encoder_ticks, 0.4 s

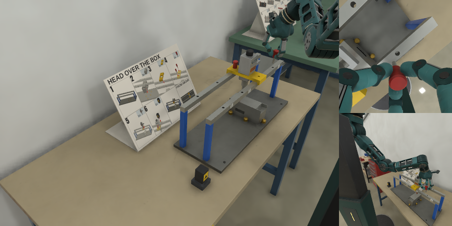R joints 100 35 72 37 -88 103, 49 -544 275, -7 -16 -98, -93 37 0, 14, tips 0 -13 152, 14 8 152, -14 8 152. Torso joints 844. Base. Camera 492 584 807, -1 -81 -59, -100 1 0
3181,2448,2865,2466,1048,3225,14,0,-13,152,14,8,152,-14,8,152,844,0,0,2048

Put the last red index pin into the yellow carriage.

3147,2374,3028,2542,823,3109,0,0,4,143,-6,-4,139,4,-3,140,844,0,0,2048
